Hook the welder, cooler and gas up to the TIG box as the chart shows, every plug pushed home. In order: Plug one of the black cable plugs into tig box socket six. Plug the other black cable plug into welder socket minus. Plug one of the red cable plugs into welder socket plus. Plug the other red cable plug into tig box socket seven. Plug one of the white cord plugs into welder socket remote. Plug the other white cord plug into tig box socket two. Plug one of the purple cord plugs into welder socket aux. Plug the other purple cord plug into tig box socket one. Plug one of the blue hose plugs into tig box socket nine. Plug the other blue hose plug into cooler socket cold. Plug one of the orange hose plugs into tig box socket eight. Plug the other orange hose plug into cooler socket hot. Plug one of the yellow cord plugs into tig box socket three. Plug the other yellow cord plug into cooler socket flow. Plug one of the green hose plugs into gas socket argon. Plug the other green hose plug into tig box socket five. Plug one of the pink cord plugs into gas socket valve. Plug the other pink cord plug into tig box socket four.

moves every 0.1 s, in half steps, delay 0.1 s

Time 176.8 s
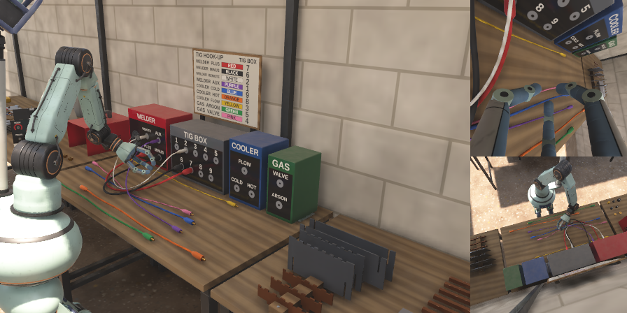C519 R414664669581557487514459410029t500478646i519511646m480511647e358551638

R543518391502544514500
R541518390504544512500
R540516391506542512500
R542518392506542512500
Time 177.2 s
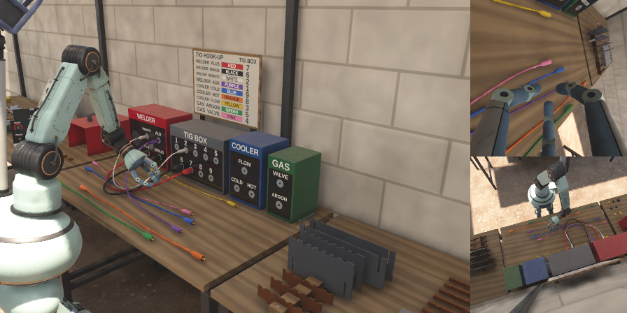C519 R423668644567565464488462408029t500478646i519511646m480511647e367549632

R543522391506540512500
R542530395507536510500
R541538407507532507500
R533538433505520503500
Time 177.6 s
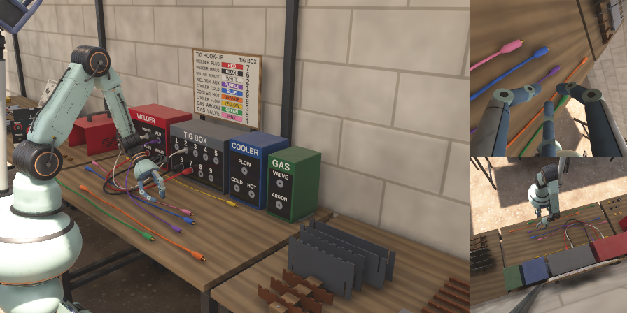C519 R432674620549573452465465413029t500478646i519511646m480511647e377549624

R523534460502510501500
R509520484
hold
hold
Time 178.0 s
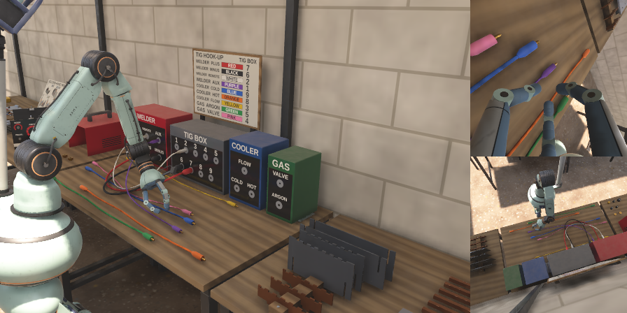C519 R436680612544574449459466415029t500478646i519511646m480511647e385552623

R500498500
hold
hold
hold
R513508492
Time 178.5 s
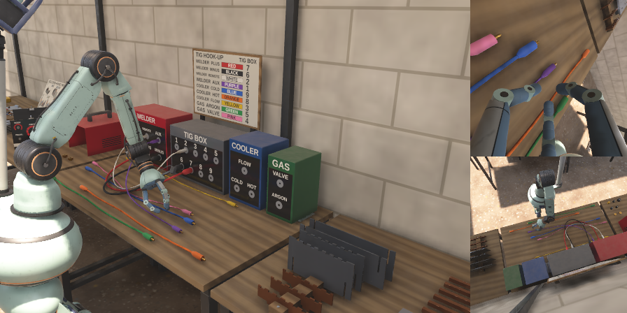C519 R436680612544574449459466415029t500478646i519511646m480511647e385552623

R528516481500498500500
R538526473
R542534471502498501500
R533542477
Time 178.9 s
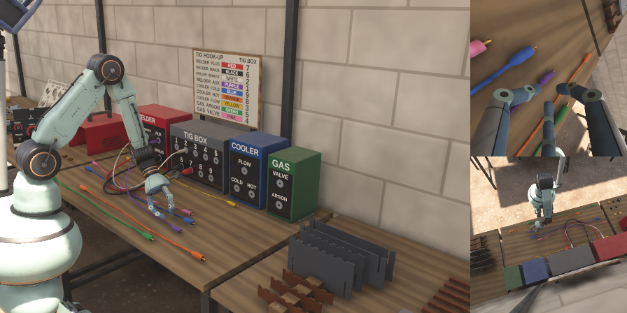C519 R443685608544574450460466415029t500478646i519511646m480511647e390555622

R519542484501498498500
R507534493
R504524498
R501512498
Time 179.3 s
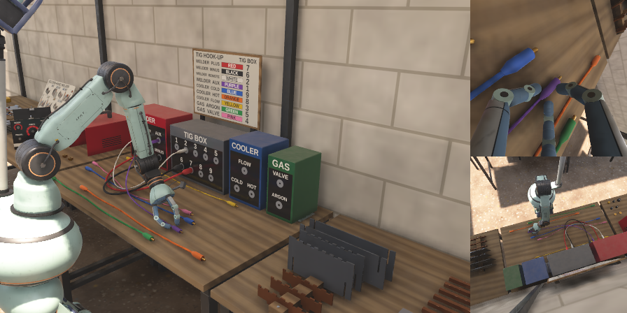C519 R447693605545574450461467414029t500478646i519511646m480511647e397562623

R500504500
hold
Rt500499501
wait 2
R498504499t500498501
R498508499
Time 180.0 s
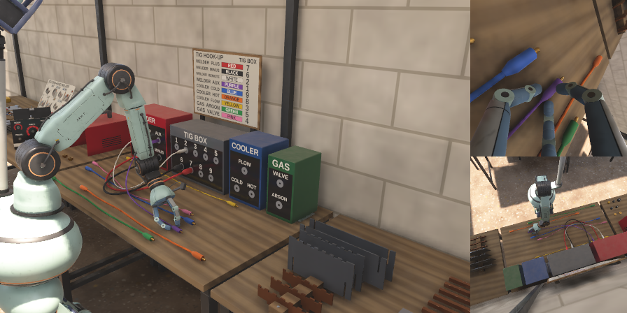C519 R447694605545574451461467414028t500479646i519511646m480512647e398563624

Rt500497501
hold
Rt500496502m499499500
Rt500495502
hold
Rt500494502m499499499
R500508497t500502502i496498501m505496500
R499510494t500509501i491494501m510494500
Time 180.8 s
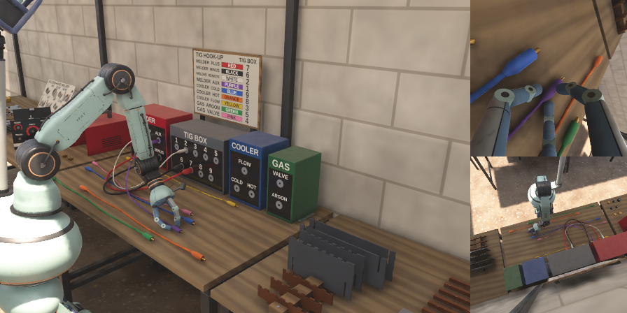C519 R447694605546574451461468414027t500480646i519511646m481511646e398563624

R497514490t500509501i490494500
Rt500503499i494496497m505496497
R499510494t500503498i492495495m506494495
Rt500502498i494496496m505495496
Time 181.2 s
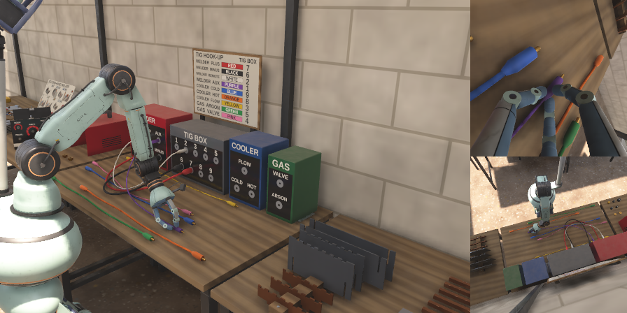C519 R447695605546574451461467414012t500488645i514508647m488508647e399564624

R499510494m505496497
hold
hold
R500500497
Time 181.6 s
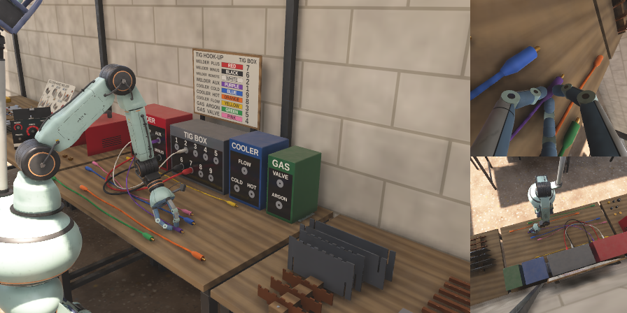C519 R447695604546574451461467414012t500488645i514508646m488508646e399564624

R497486498
R493468503i495498497
R491456509t500504498i498500499m505496497
R489448512t500505498i499500500m506495497
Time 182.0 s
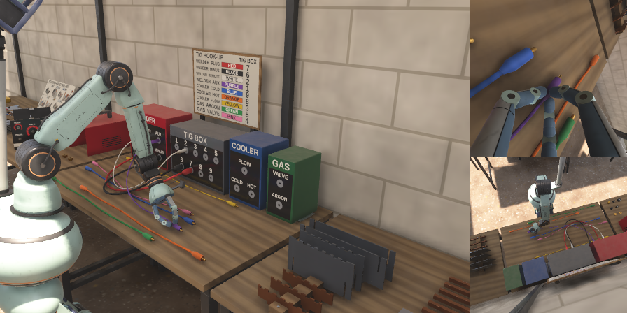C519 R446690605545574451461467414009t500487645i509505644m489508645e397561623

R490448510m506494497
R494468505t500506497i498499499m507493496
Rt500507497i497498499
R500500500m507492495
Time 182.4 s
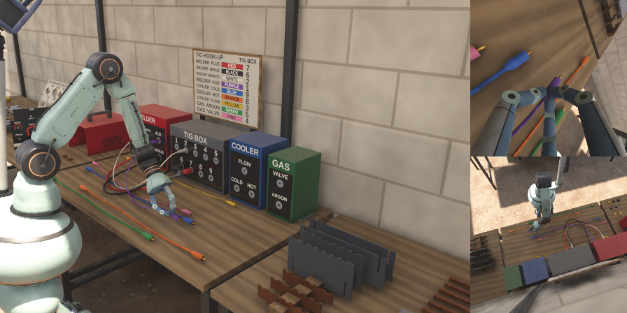C519 R444682607545574451461467414008t500488645i509505644m490508646e390554620

hold
hold
Ri498499499m507491495
R500498503
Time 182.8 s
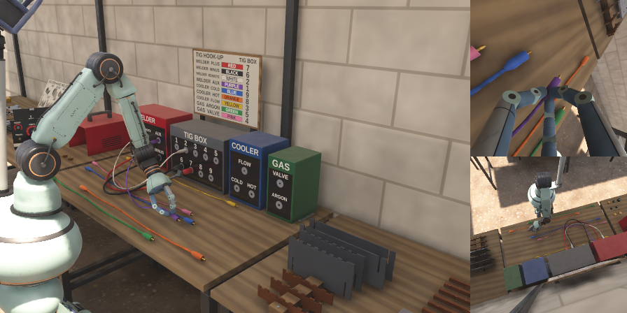C519 R444682607545574451461467414007t500488645i509505645m489508646e390554620

R497492515493494495500
R494486530488488489500
R489478551484482484500t499508496i499499499m507491495
R484470564482474480500
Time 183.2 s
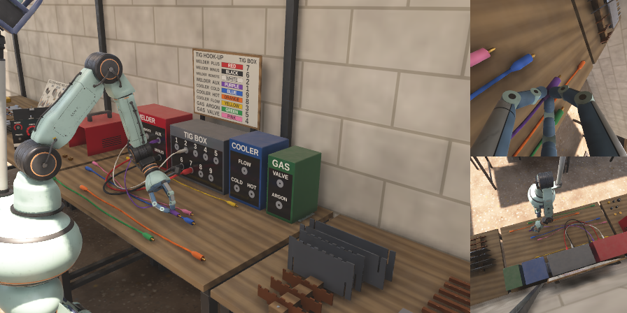C519 R443679611552569449464464414007t500488645i509505645m489507646e388554622

R478470573483468478500
R476472576487466481500t499509495i498498499m508489494
R473472579488464482500t499510495i496497499m510488493
R472474578492464484500t499509495i498499500m509489494
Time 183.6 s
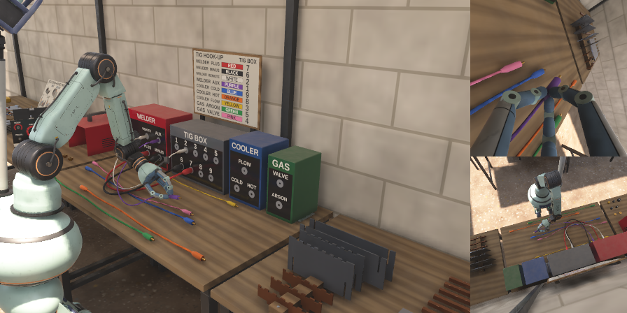C519 R439672628573554457479458412007t500489645i509505645m489507646e380555631

R469478579495462487500i500499500m507490494
R466478579495462489500t499509495m508490494
R465480578497462490500t499508496m507490494
R465480578499460492500t499508496
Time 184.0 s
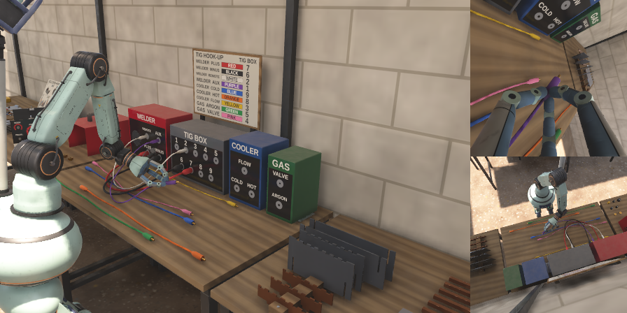C519 R432666646587544478501455411007t500489645i509504645m490507646e372555637

R463482577500458493500t499510495m508488493
R460482577501458496500t499509495m507489494
R459482576501460496500i499500499m508488493
R459484576501460496500t499511494i498499499m510488492
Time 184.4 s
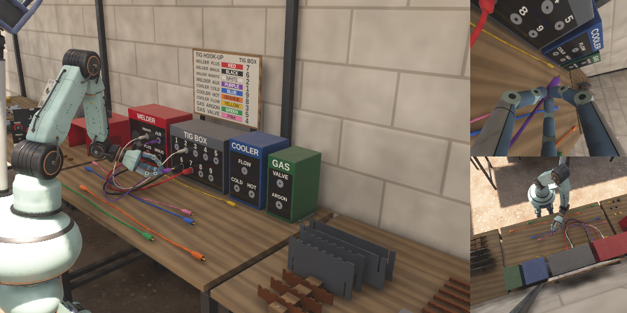C519 R423662664592540506526454415007t500488645i509504645m489507646e365553638

R460486577501458498500t499512493i497498498m511487491
R461486580500458500500t499512493
R463488579500458503500t499512493i497498499m511486491
R470490584499458504500t499511494
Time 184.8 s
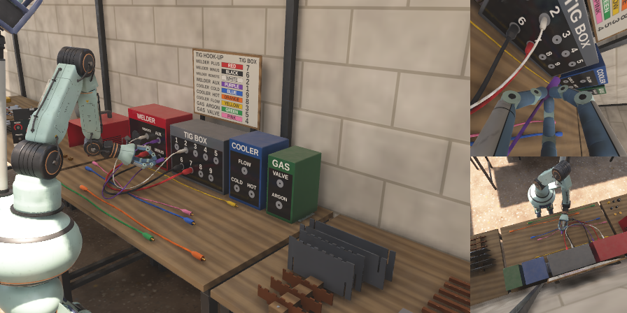C519 R414659682586538534550453427006t500489645i509504644m490507646e360551637

R484492589498460506500
R498498594494464508500
R515502596488472514500t499512494i498499499
R529504594482480519500
